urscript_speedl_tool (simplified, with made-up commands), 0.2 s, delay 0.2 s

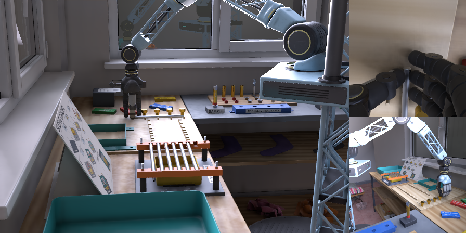R -192 590 2106, 0 100 0, -10 0 99, 4, tips 0 -16 176, 30 9 178, 0 12 179, -30 12 179. Base. Camera 627, 0 28 96, 100 0 0

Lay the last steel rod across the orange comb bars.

speedl(in_tool([0.000, 0.000, 0.000, 0.00, 0.00, 0.00]), a=5)
rq_move(255)
set_thumb([0.000, 0.000, 0.000])
set_index([0.000, 0.000, 0.000])
set_middle([0.000, -0.005, -0.006])
set_ring([0.000, 0.000, 0.000])
set_base([0.000, 0.000, 0.00])
